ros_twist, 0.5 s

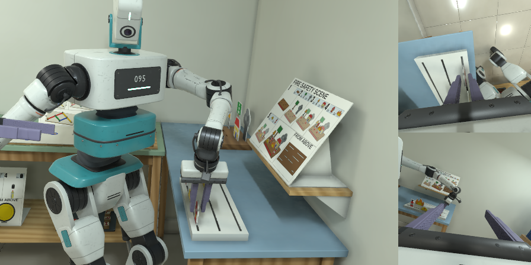R 276 -421 344, 70 71 -7, 71 -68 21, 128. L 450 -24 76, -23 21 -95, -69 -72 0, 22. Base. Camera 1070 -884 639, -57 77 -29, 78 62 9

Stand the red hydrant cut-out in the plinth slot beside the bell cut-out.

right_twist: {linear: {x: 0.000, y: 0.000, z: 0.000}, angular: {x: 0.00, y: 0.00, z: 0.00}}
right_gripper: {position: 0.128}
left_twist: {linear: {x: -0.002, y: 0.001, z: -0.017}, angular: {x: -0.01, y: -0.01, z: 0.00}}
left_gripper: {position: 0.000}
cmd_vel: {linear: {x: 0.000, y: 0.000}, angular: {z: 0.000}}
